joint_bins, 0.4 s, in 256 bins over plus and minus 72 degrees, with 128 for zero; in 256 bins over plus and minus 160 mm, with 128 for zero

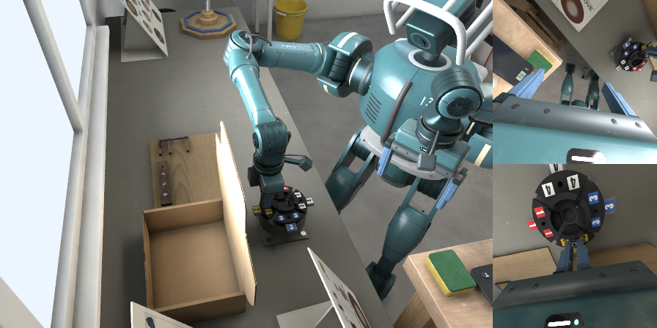R joints 109 31 -107 93 -73 83 -87, 485 -128 116, 0 0 -100, 57 82 0, 9. L joints 139 35 -107 95 -50 100 -123, 401 150 323, 0 0 -100, 0 -100 0, 110. Torso joints 317. Base. Camera 985 250 878, -52 -47 -71, -68 74 2

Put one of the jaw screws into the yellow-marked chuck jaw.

127 128 127 128 127 127 128 1 128 128 128 128 128 128 128 255 128 128 128 128
